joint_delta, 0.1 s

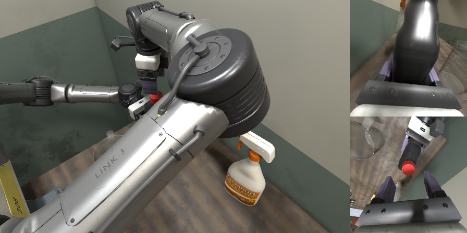R joints 112 5 -107 89 113 -76 129, 485 70 280, 0 0 -100, 77 64 0, 67. L joints 31 39 -52 93 142 -48 84, 484 86 94, 4 -100 1, -100 -4 0, 57. Torso joints 427. Camera 219 -380 708, 39 54 -75, 78 -63 -4

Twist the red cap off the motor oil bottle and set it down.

R499500500499499501498500 L502501497502496504503491
